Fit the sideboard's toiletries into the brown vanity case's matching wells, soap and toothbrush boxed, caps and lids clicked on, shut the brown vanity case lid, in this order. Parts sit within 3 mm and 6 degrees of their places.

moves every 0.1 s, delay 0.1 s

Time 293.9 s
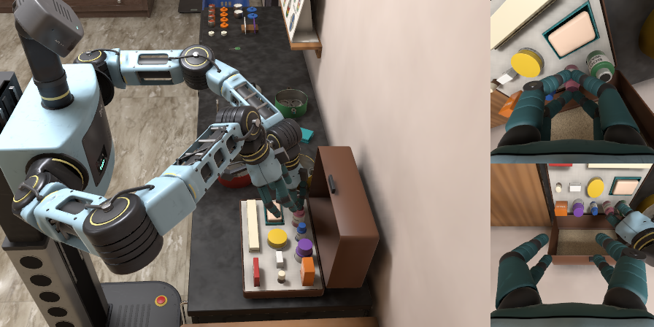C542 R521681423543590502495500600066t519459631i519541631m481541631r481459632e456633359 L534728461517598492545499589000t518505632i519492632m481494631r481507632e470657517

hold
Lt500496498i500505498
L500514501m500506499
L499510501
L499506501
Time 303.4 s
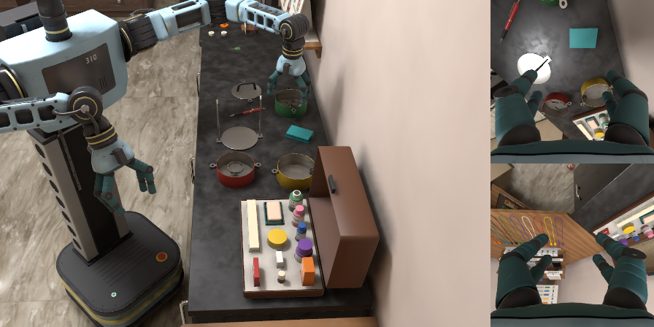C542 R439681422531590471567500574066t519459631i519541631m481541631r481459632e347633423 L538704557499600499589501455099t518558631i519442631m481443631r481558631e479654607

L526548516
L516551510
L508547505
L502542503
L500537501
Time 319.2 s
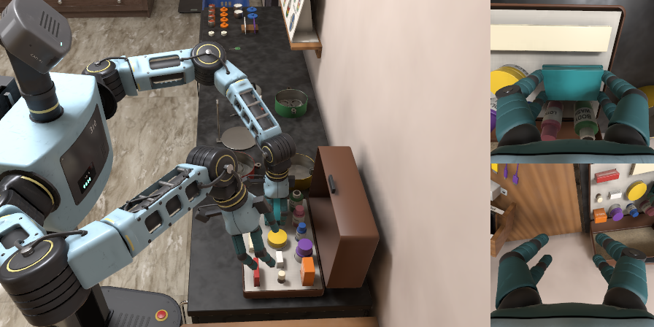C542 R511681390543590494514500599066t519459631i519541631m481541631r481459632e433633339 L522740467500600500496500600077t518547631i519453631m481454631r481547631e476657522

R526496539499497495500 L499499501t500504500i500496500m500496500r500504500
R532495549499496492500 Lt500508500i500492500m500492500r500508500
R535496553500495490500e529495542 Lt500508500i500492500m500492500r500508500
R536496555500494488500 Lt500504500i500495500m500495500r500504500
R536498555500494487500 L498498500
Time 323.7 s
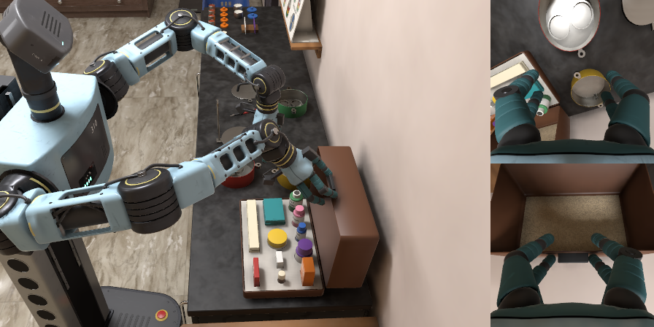C542 R549695444570571502497499600048t519469631i519533632m481533631r481467632e459644385 L516716507500600499537500593095t518556631i519444631m481444631r481556631e456648553

Rt500515495i500475491m500473491r500526491
Rt500525490i500463482m500458481r500541481
Rt500521491m500457480r500540481
Rt500489505i500517506m500494500r500504500
Rm500494500
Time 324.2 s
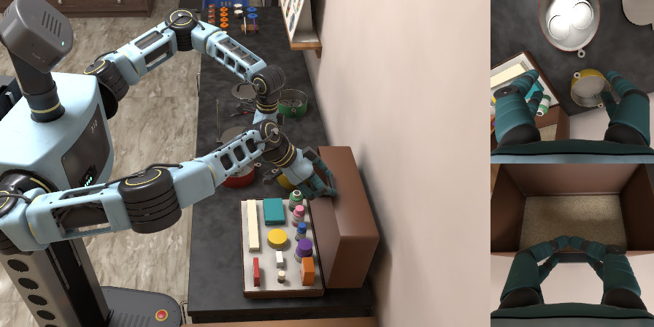C542 R549695444570571502497500600000t519490624i519501621m481531631r481471631e459644385 L516716507500600499537500593095t518556631i519444631m481444631r481556631e456648553

Ri500523509m500492500r500505500
Rm500490499r500507499
Rt500498500m500489499r500508499 L499499499
Rm500488498
Rm500487498r500509499
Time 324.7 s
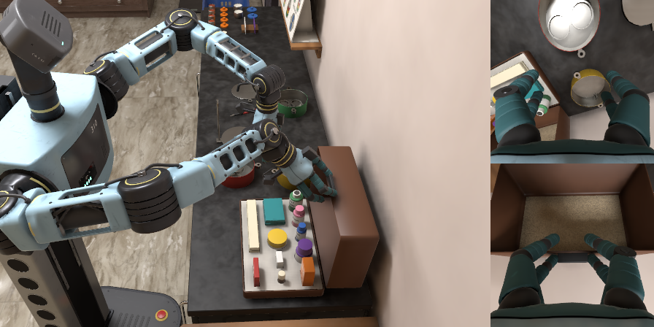C542 R548694444570571503497499600035t519474631i519525631m481531632r481470632e459644385 L516716507500600499537500593095t518556631i519444631m481444631r481556631e456648553

Rm500486498r500510499
R495499498m500485497r500511498 Lt500488500i500511500m500511500r500489500
R489499498500500501500r500512498e499495497 Lt500487500
R477500497499499503500m500484496e497489491 Lt500488500i500511500m500511500r500489500
R463501496499499505500m500483496r500513497 Lt500488500i500511500m500511500r500489500
R452504496499500506500m500482496r500514497 Lt500488500i500511500m500511500r500489500
R446509496500500508500m500481495r500515497 Lt500488500i500511500m500511500r500489500
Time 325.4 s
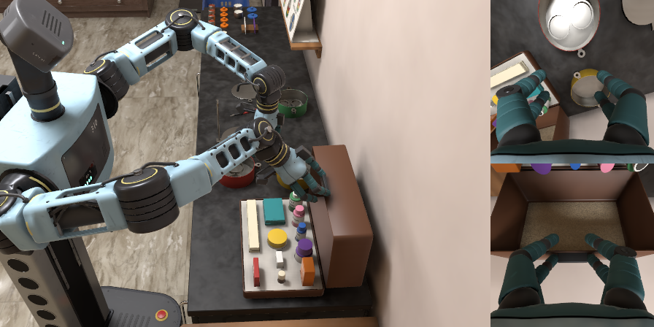C542 R543694444569572503496500600035t519474631i519526631m481531632r481470632e458640382 L516716507500600499538501593068t518541631i519457631m481457631r481543631e456648553

R445514496500500508500m500480495r500515496 Lt500495500i500511500m500511500r500489500
R445519496499500509500m500479495r500516496e495493485 Lt500496500i500505500m500505500r500495500
R447524496499500509500m500478494r500517496e496496489 Li500505500m500505500r500495500
R449529496499500510500e498500492 Lt500492499i500510498m500510498r500490498
R452533496500500510500m500477493r500518495e500505493 Lt500499500i500502499m500502499r500498499
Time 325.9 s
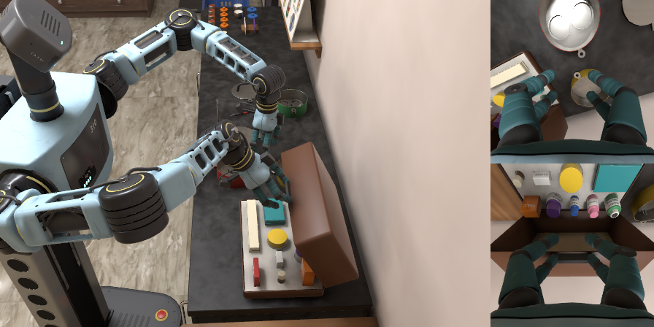C542 R520700443561579502496500600035t519474631i519526631m481531632r481470632e456636374 L516716507500600499537501593044t518529631i519469632m481469632r481531632e456648553

R455537496500501509500m500476493
R459540497500501509500m500475493r500519495
R463543497499500509500m500474492r500519495
R470542497499500509500m500473492r500520495 Li500500501
R476539497500500508500m500472491
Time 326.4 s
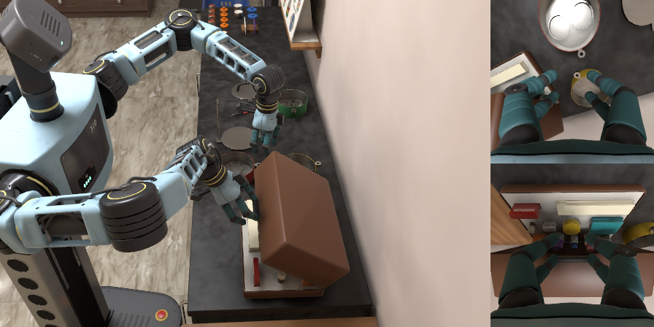C542 R501715442551586502496500600035t519474631i519526631m481531632r481471631e456640372 L516716507500600499537501593041t518528631i519471630m481471631r481529630e456648553

R482534498500500506500m500471491r500521494
R486529498500500505500m500470490r500522494 Lr500500501
R490523498e503509505
R493516498500500503500m500469490r500523494e502505504
R495510498m500468489e502505504
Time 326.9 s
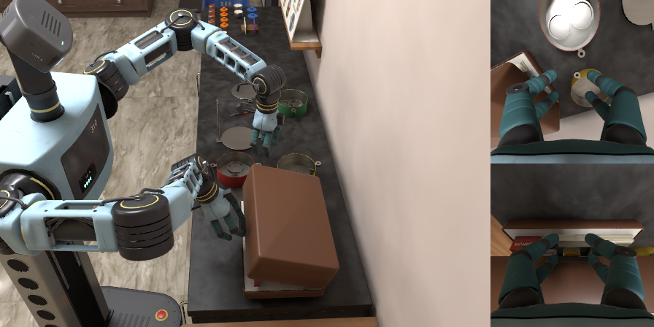C542 R494730442544590502496500600035t519474631i519526631m481531632r481471631e458646373 L516716507500600499537500593040t518528631i519472631m481471631r481529631e456648553

Rm500467488r500524493
Rm500467488r500525493
Rm500466488
Rm500465487r500526492
hold
Rm500464486r500527492
Rm500463485r500528491
hold
Rm500462485r500529491 L498498498
Rm500461484
Rr500530490
R499499498500501500500m500460483
Rr500531490
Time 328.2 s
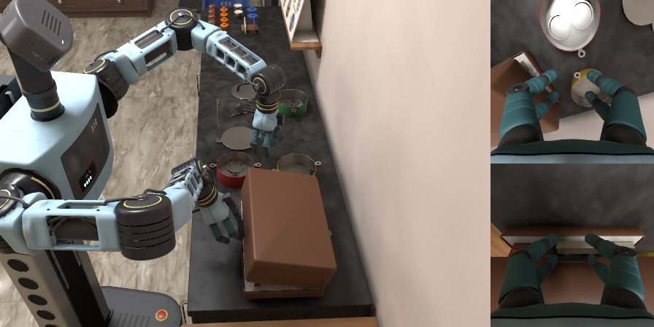C542 R493733442542591502495500600035t519474631i519526631m481530632r481471632e459647373 L516716507500600499537501593040t518528631i519472631m481471631r481529631e456647553

R498499498m500459483r500531489 L499498499
R496499498m500459482r500532489 L500494497500501499500
R493499497m500458482 L503487494500501498500
R488499497500500501500r500533488 L508478485499502496500
R483498497500500502500r500534488 L515472476498502494500
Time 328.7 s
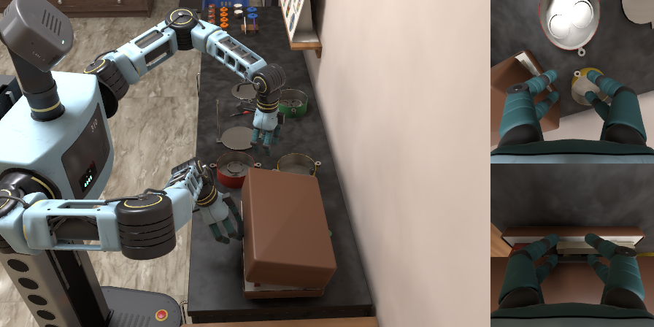C542 R493733442543591501496500600035t519474631i519526631m481530632r481471632e459647373 L517715507501600499538500592040t518528631i519472631m481471631r481529631e456647553

R478497498r500534487 L522473465496504491500
R476497499500501502500r500536486 L528478458495505489500
R475497499500501502500r500537486 L532487455494506487500
R475498500r500538485 L534494453493506486500
R475498500501500502500r500538484 L535499452492507485500
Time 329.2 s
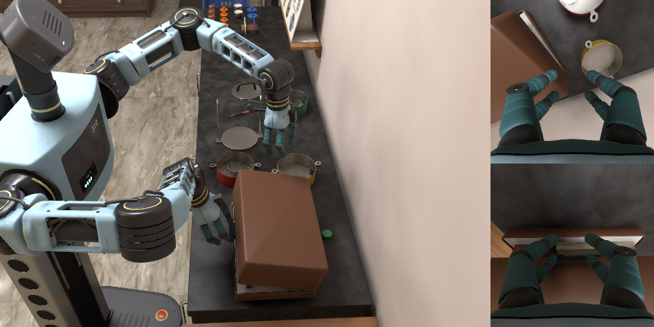C542 R486733441540592501497501600035t519474631i519526631m481529632r481469632e458647373 L527705493512599494543500590040t518528631i519472631m481471631r481529631e462644546

R475498500501500502500r500539484 L535502451492507485500
R475497499501500503500r500540483 L535504451492507485500
R475497499500500503500e499496501 L535506451492506485500
R475497500 L535508451492506486500
R475498500500500502500r500541482 L535509451492506487500
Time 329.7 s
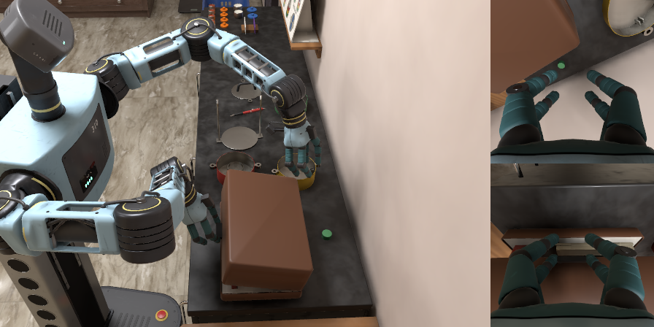C542 R478732441537593501497500600035t519474631i519526631m481529632r481469632e458646372 L544706472530593482552500586040t518528631i519472631m481471631r481529631e470646534

R476498500 L533510454493505489500
R477497499500500502500 L530509458494504491500
R481498500500500502500r500542482 L522507468496502493500
R485498500 L514505478497501495500
L506502488
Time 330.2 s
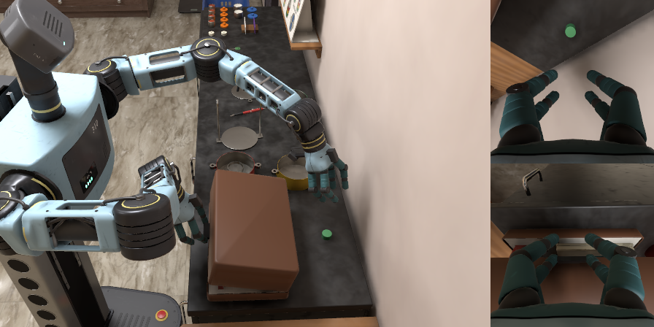C542 R470732440535594500497501600035t519474631i519526631m481529632r481469632e458645373 L559710454541586471558500582040t518528631i519472631m481471631r481529631e476652518

hold
hold
R495498500
hold
hold
hold
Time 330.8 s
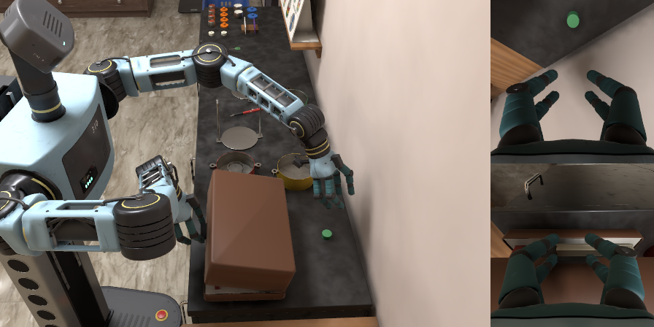C542 R469732440535594500497501600035t519474631i519526631m481529632r481469632e458645373 L561711451543585469558500582040t518528631i519472631m481471631r481529631e477654515

L497498500
L497498501
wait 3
L497505499
L497513499
L497527500
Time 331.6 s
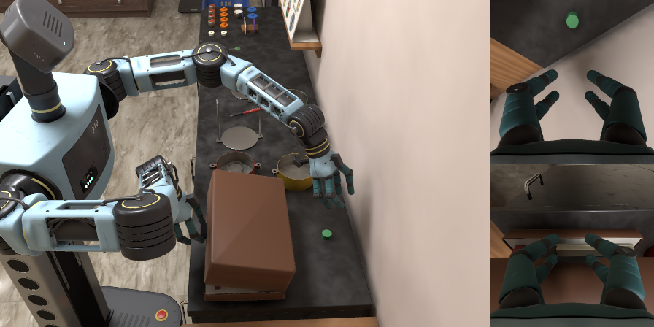C542 R469732440535594500497501600035t519474631i519526631m481529632r481469632e458645373 L561711451543585469558500582040t518528631i519472631m481471631r481529631e477654516

L497538500
L497547500500501499500
L497550499
L497547500
L496541500
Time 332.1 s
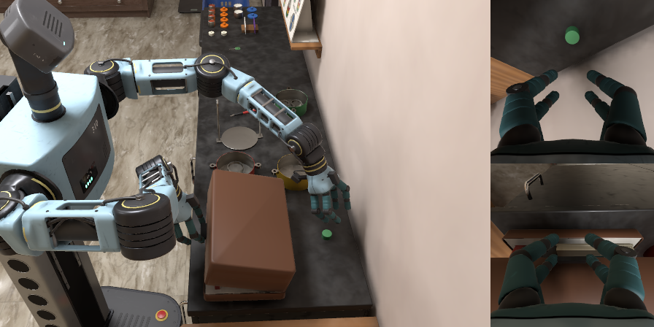C542 R469732440535594500497501600035t519474631i519526631m481529632r481469632e458645373 L561728451543585469558500581040t518528631i519472631m481471631r481529631e478662514

L496529500
L497517500
hold
L497501500
L497499499
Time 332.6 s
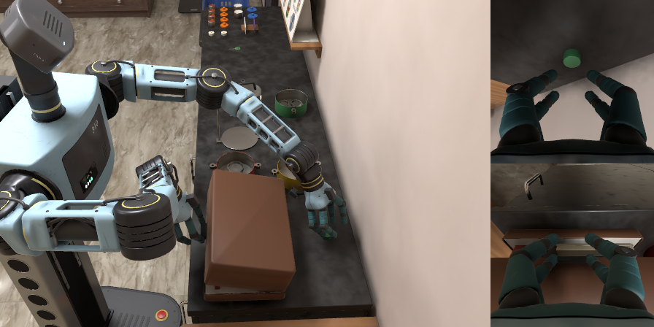C542 R469732440535594500497501600035t519474631i519526631m481529632r481469632e458645373 L561741451543585469559500581040t518528631i519472631m481471631r481529631e477669511

hold
hold
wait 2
L497502499
L498506499
L498512499500499500500
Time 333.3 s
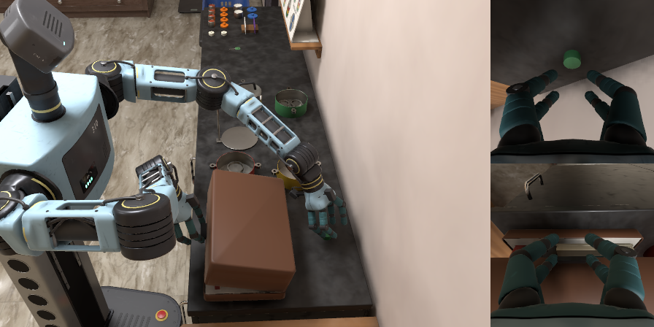C542 R469732440535594500497501600035t519474631i519526631m481529632r481469632e458645373 L561741451543585469558500581040t518528631i519472631m481471631r481529631e477669511

L498515499
L497513500
L497508500
hold
L497500500
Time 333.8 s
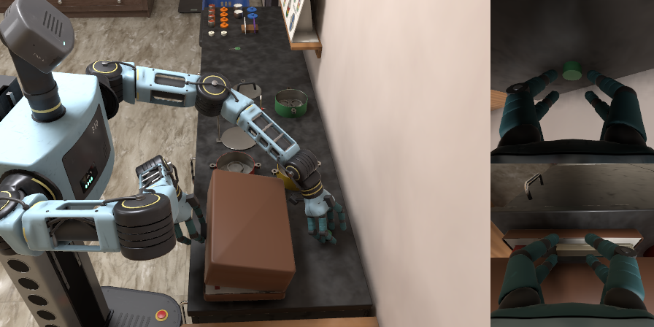C542 R469732440535594500497501600035t519474631i519526631m481529632r481469632e458645373 L561747451543585469558500582040t518528631i519472631m481471631r481529631e477672509

hold
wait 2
Lt500488500i500513500m500511501r500487500
hold
Lt500492500i500506499m500512500r500492499
Lt500500499m500506500r500495500
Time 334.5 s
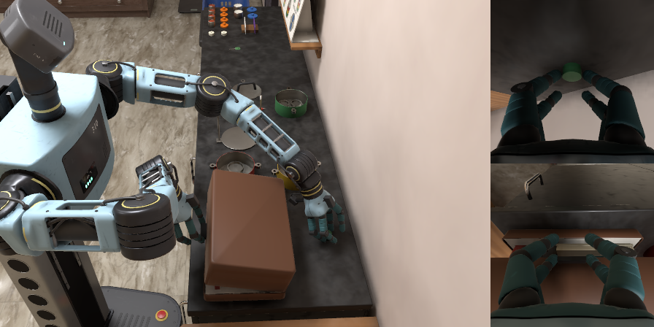C542 R469732440535594500497501600035t519474631i519526631m481529632r481469632e458645373 L561747451543585469558500582025t518520631i519479632m481478631r481521632e477673509

Lt500496498i500508497m500504498r500495498
Lt500491497i500516495m500509496r500488496
Lt500486496i500522493m500515493r500483493
L497497499t500486495i500522492m500514494r500485493
L498493500t500488496i500519493m500506497r500493497
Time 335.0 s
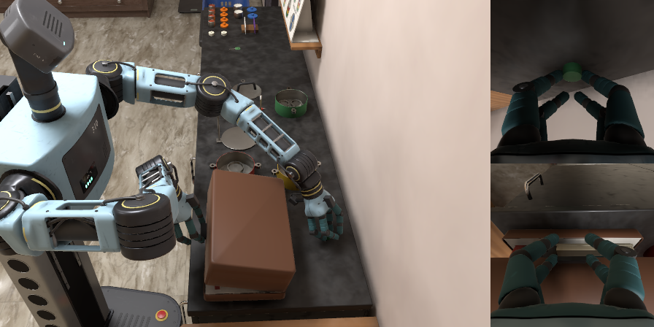C542 R469732440535594500497501600035t519474631i519526631m481529632r481469632e458645373 L561747451543585469558500582022t518519631i519481631m481490628r481508628e477673509

L498486503t500493498i500512496m500498501r500502501e502492501
L498473512t500494499i500510497m500496502r500504502
L498462523500499500500
L496457538500497500500t500493498i500512496m500499500r500501500
L493459550500496500500t500491497i500514496m500502499r500498499
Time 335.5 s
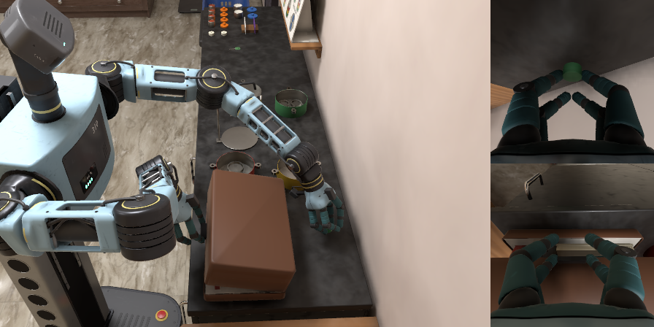C542 R469732440535594501497501600035t519474631i519526631m481529632r481469632e458646373 L561740454544585469557500582022t518519631i519481631m481490628r481508628e477667513

L487464559500496500500t500490496i500516494m500504498r500496498
L483468563501496501500t500489496i500518494m500506498r500494498
L477473564501496501500t500488496i500520492m500506497r500494497
L473476563500496501500t500487495i500522491m500507496r500493496
L469480560500497500500m500507497
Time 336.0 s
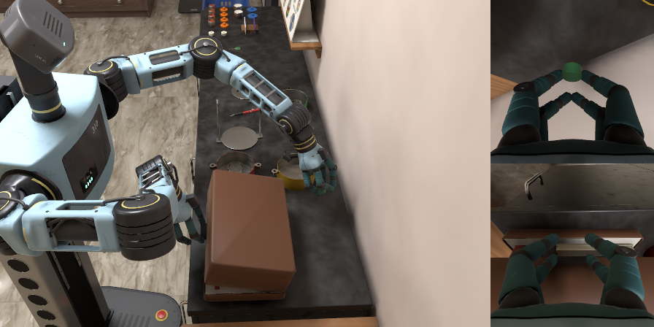C542 R469732440535594500497501600035t519474631i519526631m481529632r481469632e458646373 L557726478545585472552500585021t518518631i519481631m481493627r481505627e471658535

L469483554500497500500r500494497
L474488540
L481492526
L489495513
Lt500490497i500519493m500504499r500496499
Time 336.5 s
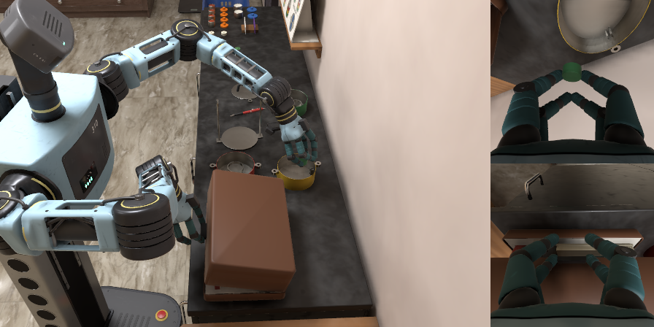C542 R468732440535594500497501600035t519474631i519526631m481529632r481469632e458646373 L546720499547585474549500587020t518518630i519481631m481493627r481505627e457656553

Lt500494498i500513496m500498501r500502501
Lt500495499i500511497m500496502r500504502
Lm500497501r500503501
hold
R498498500501500500500
